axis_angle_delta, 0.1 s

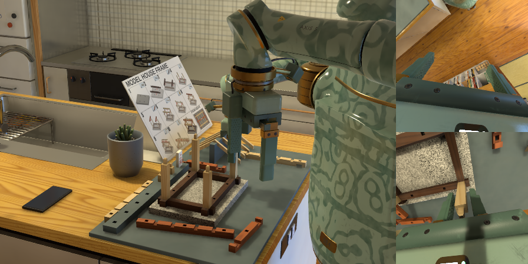R 156 -476 116, 0 0 -100, -69 -72 0, 31. L 398 117 379, 0 0 -100, 0 100 0, 110. Base. Camera 771 872 732, -33 -88 -34, -94 35 1

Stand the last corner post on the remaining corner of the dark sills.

right position: 0.0 0.0 0.1
left position: 0.0 0.0 0.0
base: 0.0 0.0 0.0
